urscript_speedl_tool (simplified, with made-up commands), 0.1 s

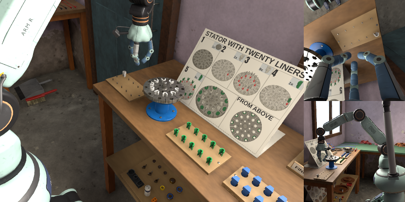R -21 433 849, 0 100 0, 26 0 97, 19, tips 0 -17 146, 15 9 147, -15 9 146. Base. Camera 568, 4 60 80, 100 -7 0

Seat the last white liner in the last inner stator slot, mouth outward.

speedl(in_tool([0.189, 0.072, 0.102, -0.02, -0.03, 1.61]), a=5)
rq_move(220)
set_thumb([0.000, 0.000, 0.000])
set_index([0.000, 0.000, 0.000])
set_middle([0.000, 0.000, 0.000])
set_base([0.000, 0.000, 0.00])
